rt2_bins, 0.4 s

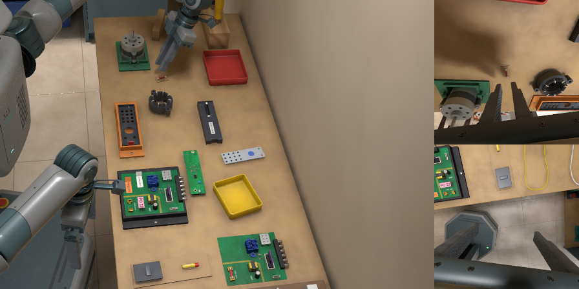R 394 -342 951, 0 0 -100, 0 -100 0, 128. L 451 422 843, -37 -20 -91, 49 -87 0, 22. Camera 670 -1150 2207, 0 68 -73, 99 11 10

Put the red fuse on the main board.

0 128 128 128 128 128 128 0 129 127 114 128 128 128 212
